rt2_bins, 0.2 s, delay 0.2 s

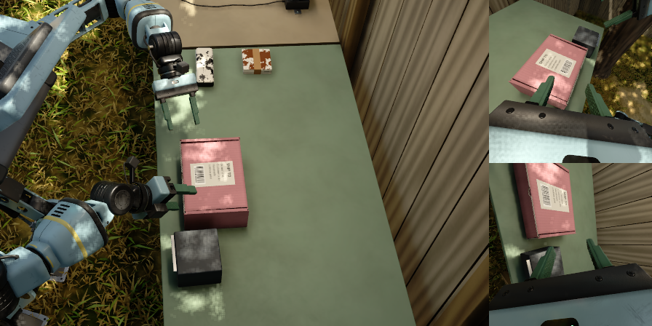R 608 -55 204, 59 54 -60, 55 28 79, 60. L 543 191 171, 42 -70 -57, -86 -51 -1, 60. Base. Camera 847 -866 1541, -7 58 -81, 98 21 6

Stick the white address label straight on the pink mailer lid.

0 128 128 128 128 128 128 116 126 131 130 128 128 128 115 128 128 128
